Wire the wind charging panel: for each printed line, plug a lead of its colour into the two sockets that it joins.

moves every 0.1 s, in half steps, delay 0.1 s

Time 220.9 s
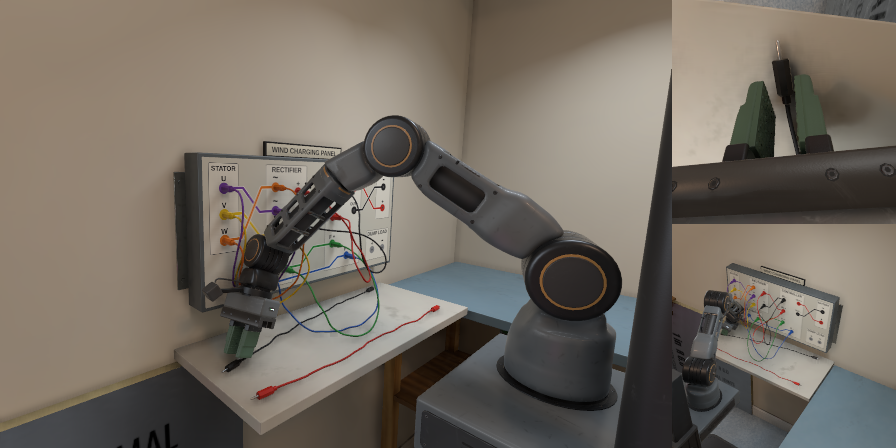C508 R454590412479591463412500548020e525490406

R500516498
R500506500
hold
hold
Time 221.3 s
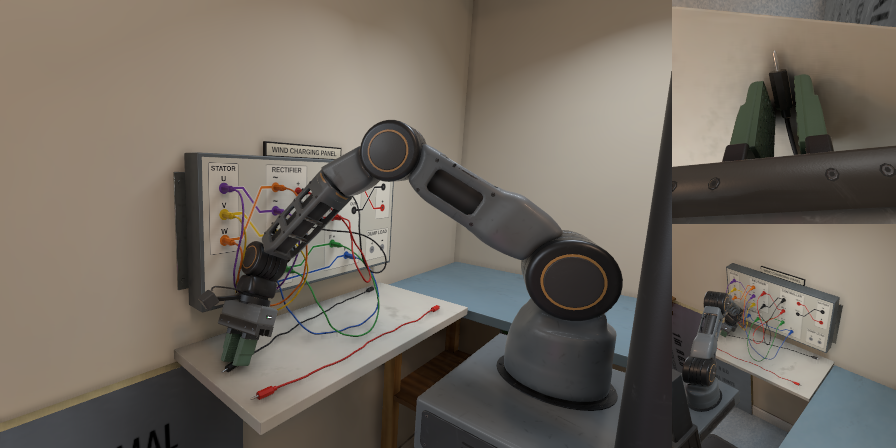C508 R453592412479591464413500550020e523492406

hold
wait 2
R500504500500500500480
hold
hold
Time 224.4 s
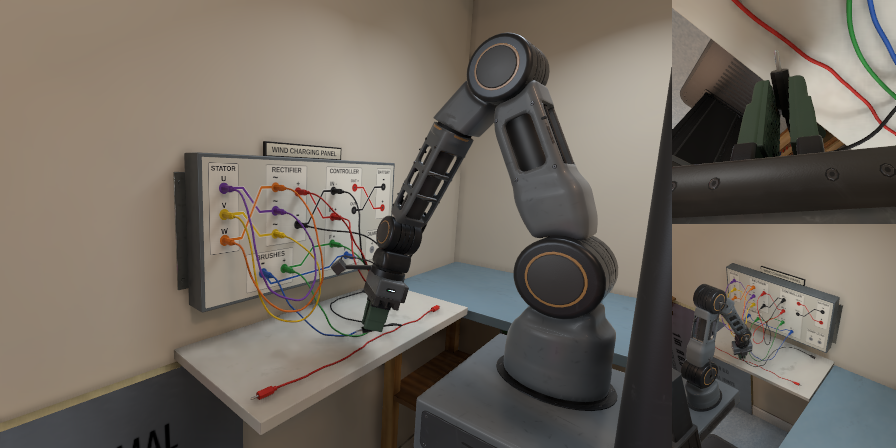C508 R521580432477597498493500600012e565461399

R570498571499538494500
R568498569501538492500
R570496569499538492500
R570492569499538494500
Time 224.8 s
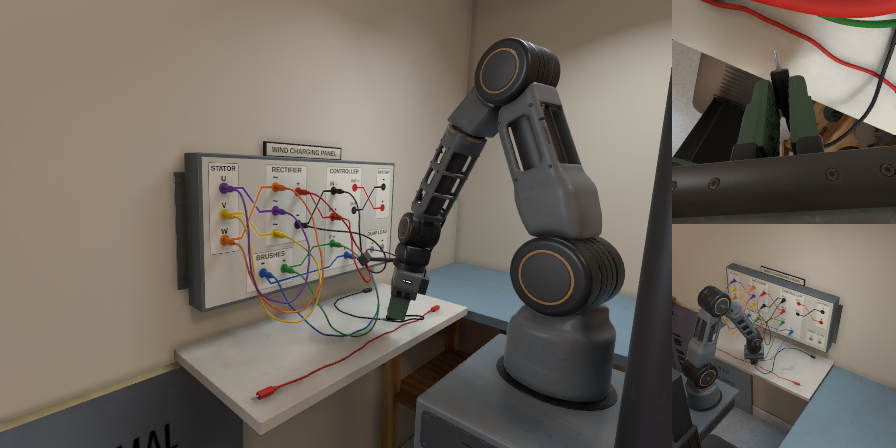C508 R536580446481598504520500598012e570461403

R573474565499538494500
R572454557499536492500
R565432543497530492500
R558418532497524492500
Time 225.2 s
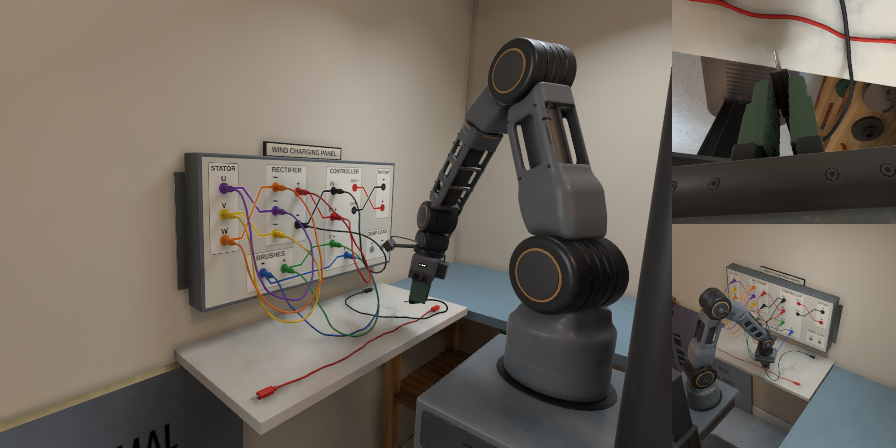C508 R550573458486599507545500589012e575460403

R548410519497518494500
R541406512497516494500
R539404508497514494500
R539406506497512494500
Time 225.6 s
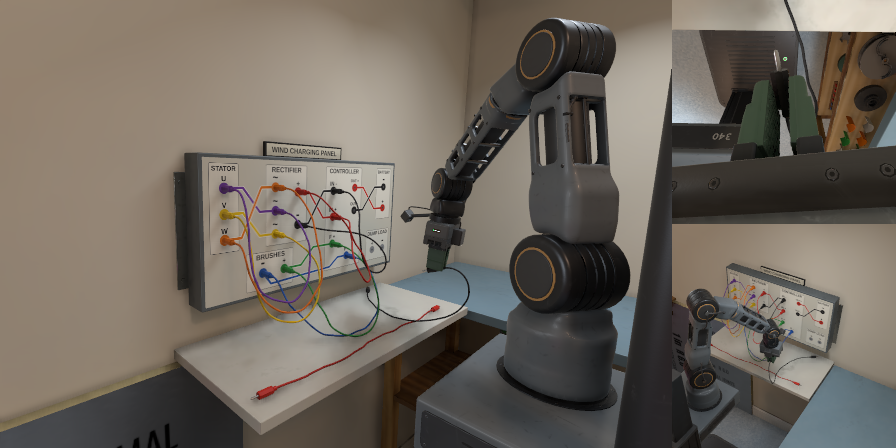C508 R560554462491599506557500582012e581457392

R539406506496512496500
R537406506496512496500
R537406506498512496500
R537408504498512496500
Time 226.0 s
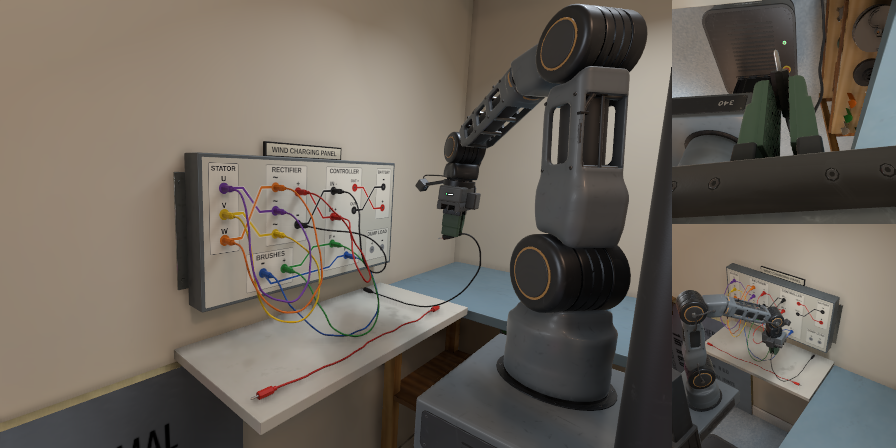C508 R568534463494600505563500577012e584456382

R532418503498510496500
R525434503498508496500
R514462502
hold
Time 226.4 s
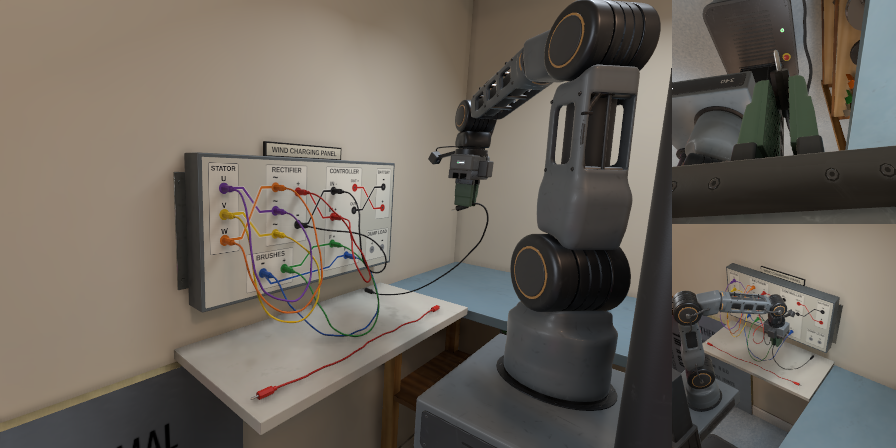C508 R574517463496600504569500573012e584456378

R500500500
hold
R500500500
hold
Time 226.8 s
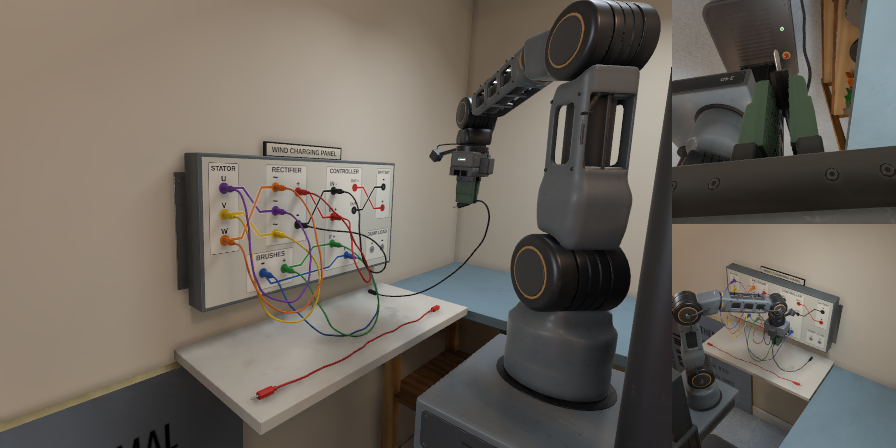C508 R574517463496600504569500573012e584456378

hold
hold
hold
hold
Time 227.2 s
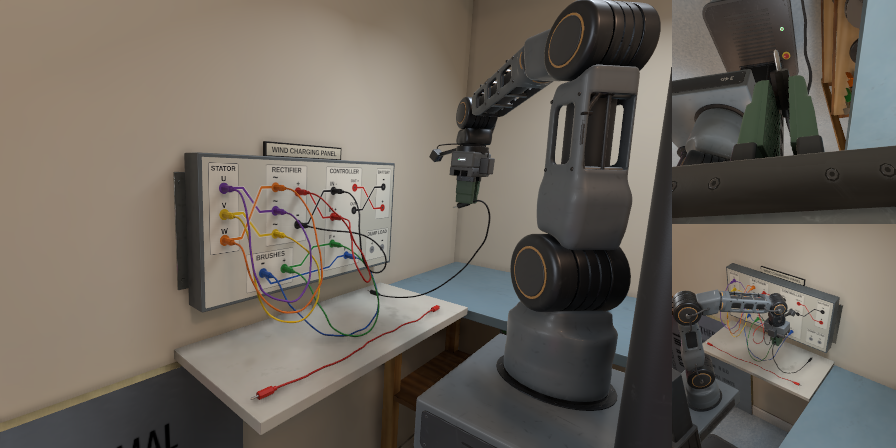C508 R574517463496600504569500573012e584456378

hold
hold
hold
R511486489
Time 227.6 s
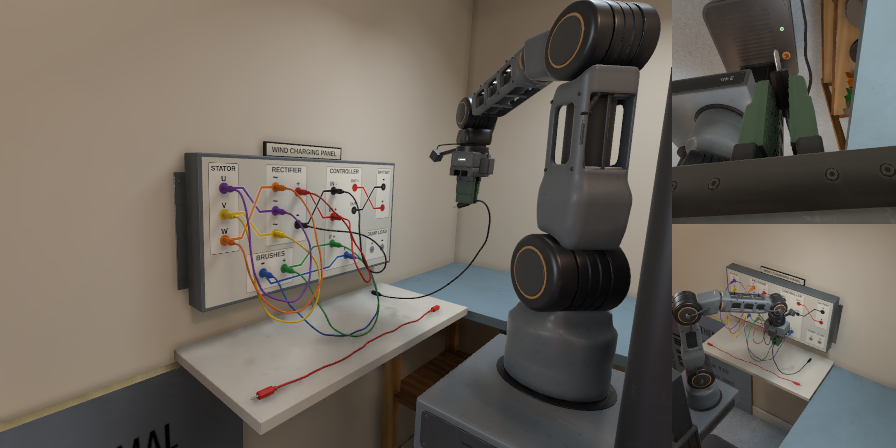C508 R574517463496600504569500573012e584456378

R522472478
R527466473
R524470475
R515482486
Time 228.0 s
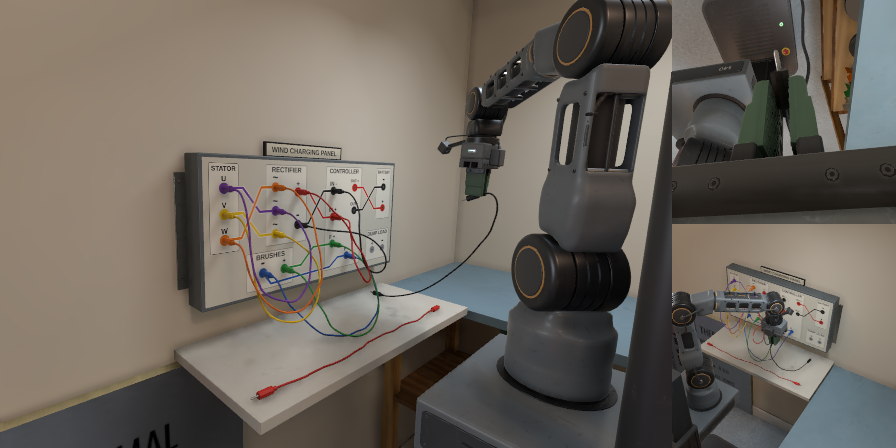C508 R579512459496600504569500573012e584456373

hold
hold
R500500500
hold
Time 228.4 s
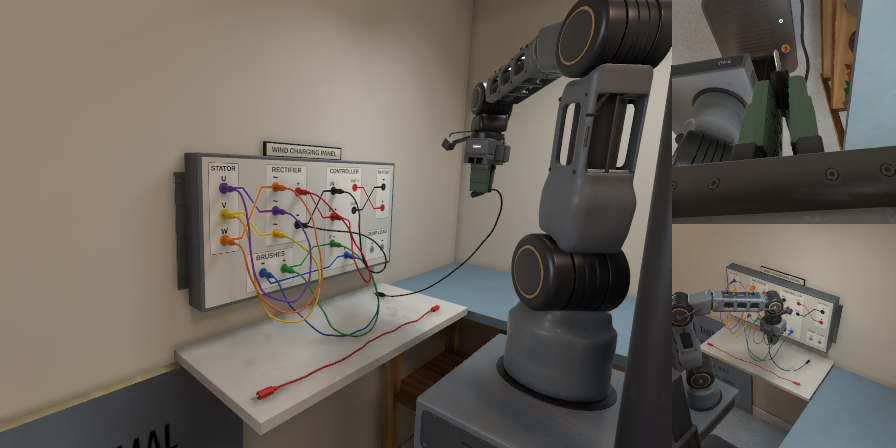C508 R580510458496600504569500573012e584456371

hold
hold
hold
hold
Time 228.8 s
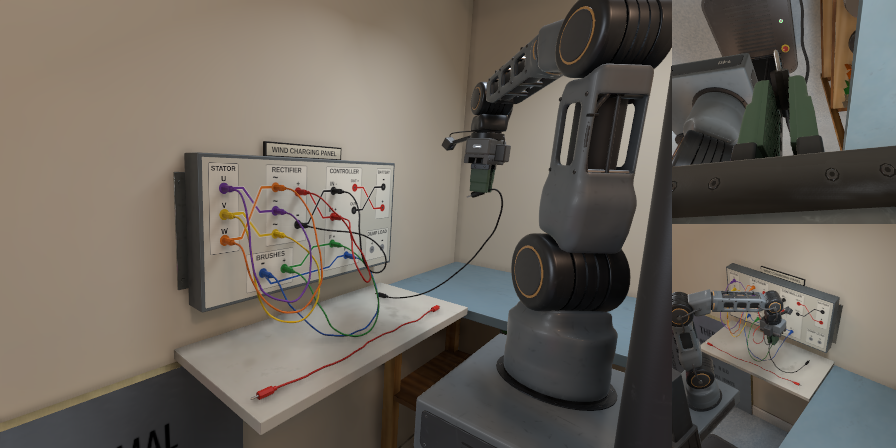C508 R580510458496600504569500573012e584456371

hold
hold
hold
hold
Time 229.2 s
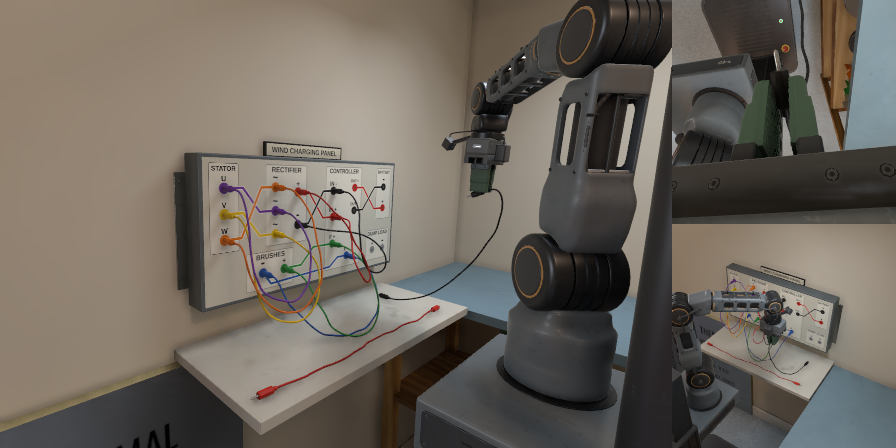C508 R580510458496600504569500573012e584456371

R511484489
R522472480
R516478482
R505494493
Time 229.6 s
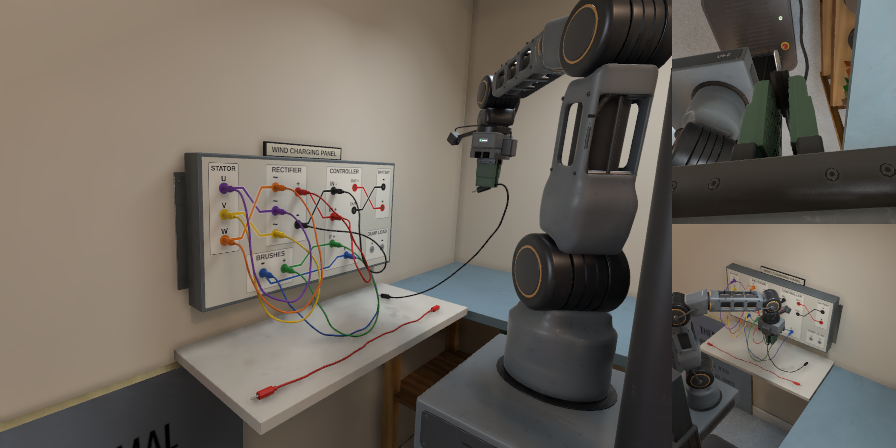C508 R583507455496600504569500573012e584457369

hold
hold
hold
hold
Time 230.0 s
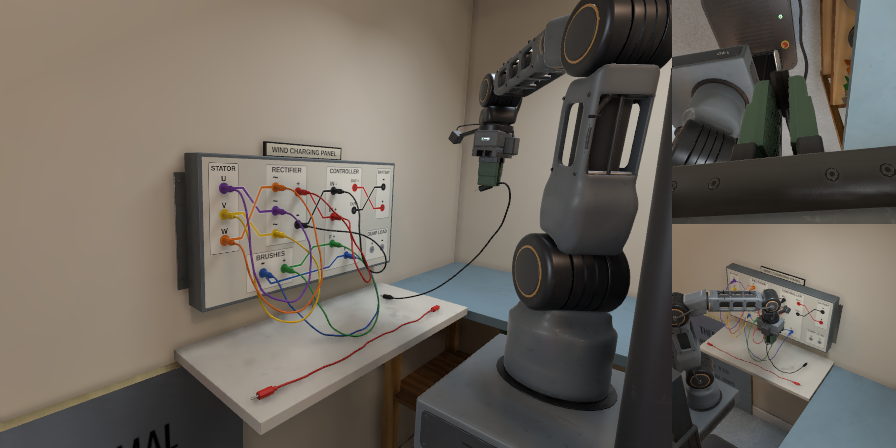C508 R583506455496600504569500573012e584457368

hold
hold
hold
hold
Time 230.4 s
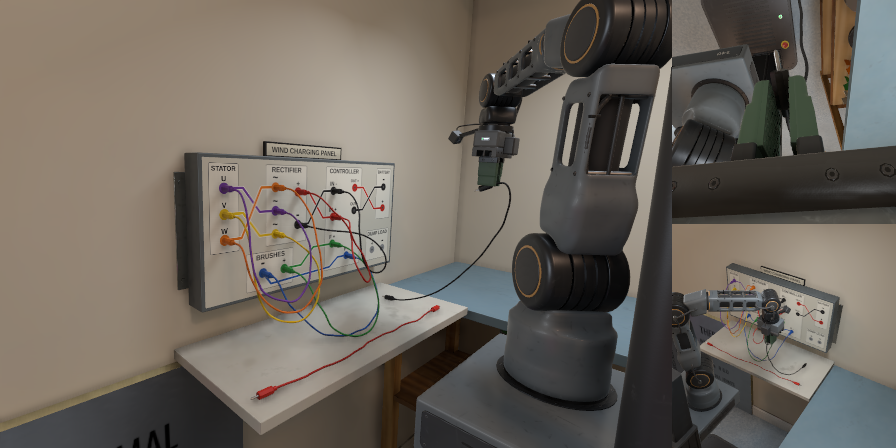C508 R583506455496600504569500573012e584457368

hold
hold
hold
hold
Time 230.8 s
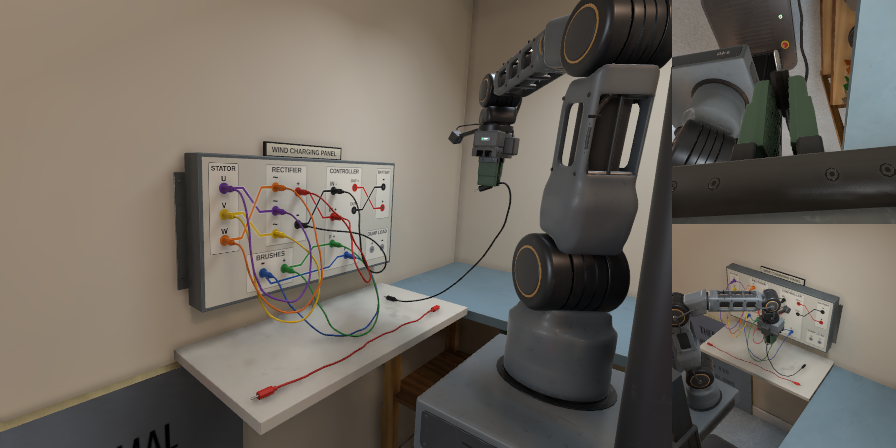C508 R583506455496600504569500573012e584457368

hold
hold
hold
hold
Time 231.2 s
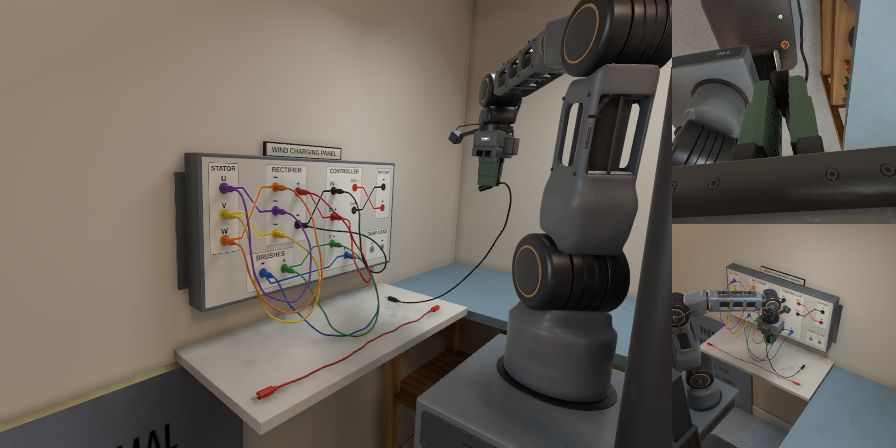C508 R583506455496600504569500573012e584457368

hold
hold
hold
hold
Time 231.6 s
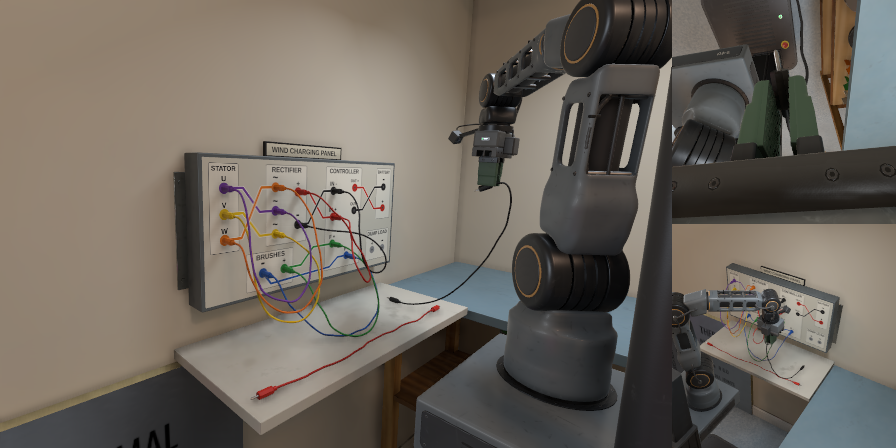C508 R583506455496600504569500573012e584457368

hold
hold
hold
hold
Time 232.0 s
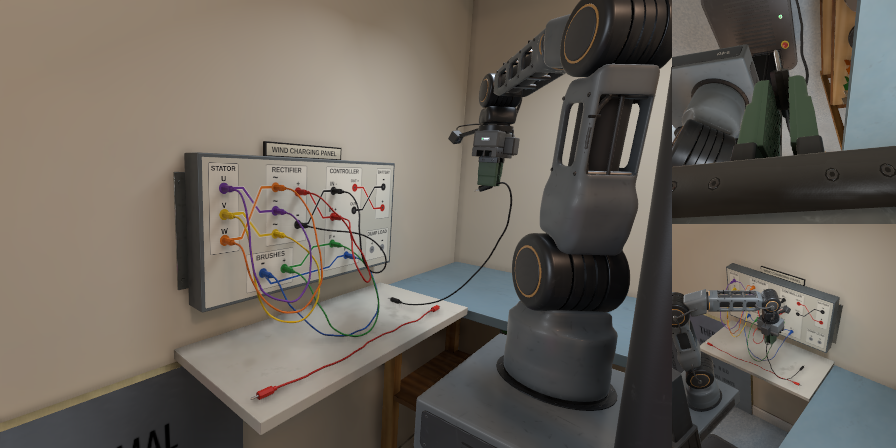C508 R583506455496600504569500573012e584457368

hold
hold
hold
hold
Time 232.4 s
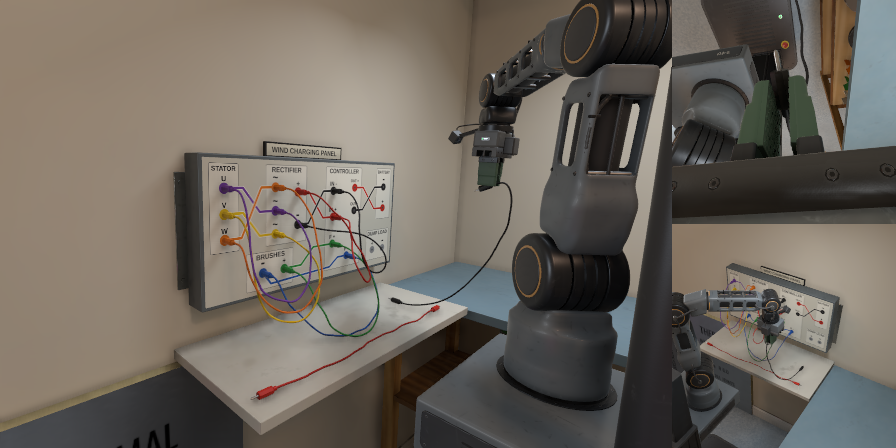C508 R583506455496600504569500573012e584457368

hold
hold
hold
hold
